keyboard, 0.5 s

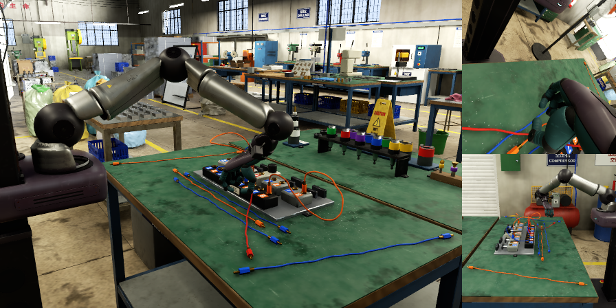R 20 405 1011, 4 99 10, -93 0 36, 9, tips 18 30 106, 18 65 108, 6 44 74, -10 40 66, -21 39 60. Base. Camera 510, 0 27 96, 100 0 0

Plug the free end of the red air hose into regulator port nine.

> d14 f25 s69 k16 q13 j3
